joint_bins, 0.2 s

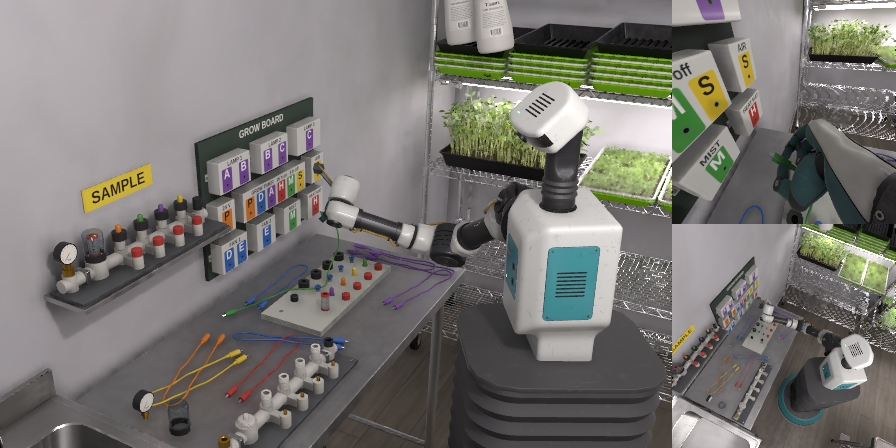R joints 24 47 85 -4 -94 121, 460 -661 148, 51 -31 -80, -54 -84 -1, 0, tips 17 35 106, 19 56 108, 6 45 62, -10 43 56, -22 42 51. Torso joints 341. Base. Camera 412 1253 975, 1 -92 -40, -100 -1 0

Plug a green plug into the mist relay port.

148 111 96 112 141 112 0 127 127 129 128 129 129 128 128 128 128 128 128 128 128 128 128 128 128 128
